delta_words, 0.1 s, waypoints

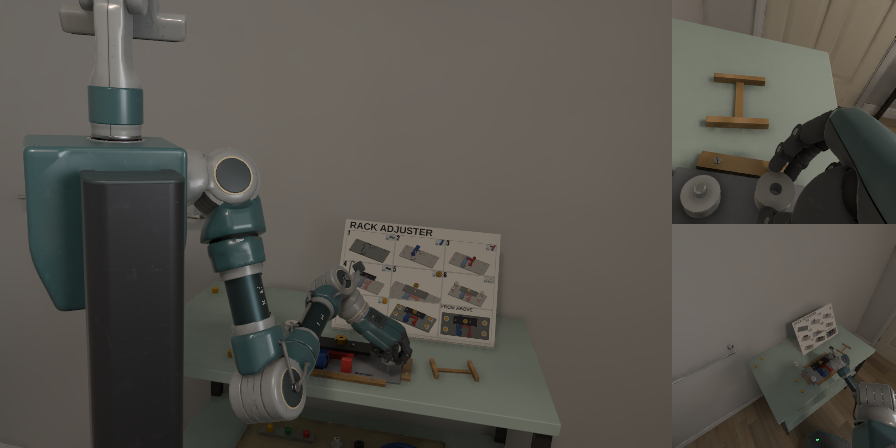R 159 568 1152, 21 91 36, 91 -5 -41, 28, tips 16 23 124, 24 66 125, 7 66 125, -10 42 60, -22 40 55. Base. Camera 1478, 2 23 97, 100 -7 0

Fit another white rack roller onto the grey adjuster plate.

R down 4 tipaway 0 close 15t501507499i500498499m500497499r500500499l500500500 B500500500
